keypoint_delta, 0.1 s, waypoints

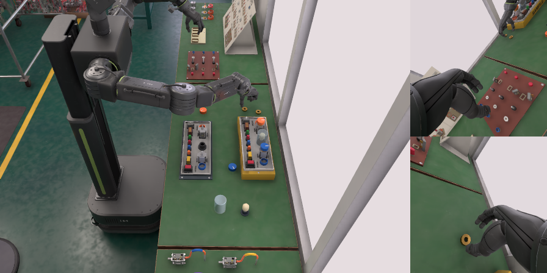R 194 1043 1177, 0 100 1, 66 0 75, 44, tips 13 11 105, 20 68 105, 5 68 105, -9 34 55, -18 33 50. L -49 900 1544, 0 100 0, -96 0 26, 36, tips 13 -15 105, 20 -64 106, 6 -64 105, -9 -34 55, -18 -33 50. Base. Camera 1090, 0 74 68, 100 -1 0

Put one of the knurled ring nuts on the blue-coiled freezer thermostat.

R499502499505501503499501496t500500500i500501500m500500500r500500500l501500499 L500499499496501502505501500t499501500r500500500l500500500 B500501500
